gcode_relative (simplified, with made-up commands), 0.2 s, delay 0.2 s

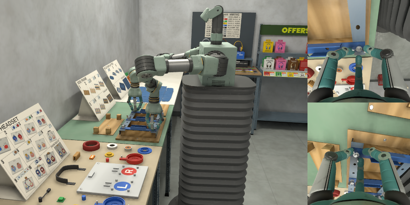R 506 -216 66, 0 1 -100, -89 45 0, 23, tips 0 -21 147, 16 9 147, -13 14 146. L 362 110 66, 0 0 -100, -93 -37 0, 23, tips 0 22 147, 12 -14 146, -16 -9 146. Base. Camera 276 1729 702, 5 -96 -29, -100 -6 1

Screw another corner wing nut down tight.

T1 G91 G1 X1.4 Y-1.3 Z0.8 A0.0 B0.0 C12.2 S8.4
T1 M100 (middle) -1.2 -1.0 -0.1
T2 G91 G1 X-2.3 Y0.7 Z0.1 A0.1 B-0.2 C12.0 S19.3
T2 M100 (index) 1.2 1.0 0.1
